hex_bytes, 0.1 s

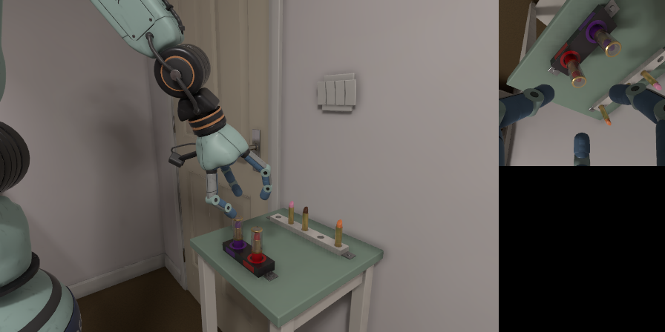R -13 187 504, 35 92 20, 58 -38 73, 63, tips 0 -39 146, 34 20 146, -34 20 146. Camera 344, 0 24 97, 100 1 0

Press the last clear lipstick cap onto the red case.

80080D7657BC7D87FC8D6800800800800800800800800800
